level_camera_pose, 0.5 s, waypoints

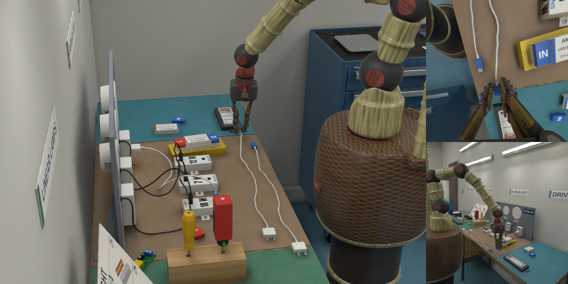R 96 924 1903, -5 99 10, -100 -4 -4, 16. Base. Camera 982, 0 46 89, 100 0 0
R524731726495599510400496496016 B500500500

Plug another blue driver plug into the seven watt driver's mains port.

R520713717456586473415470544000
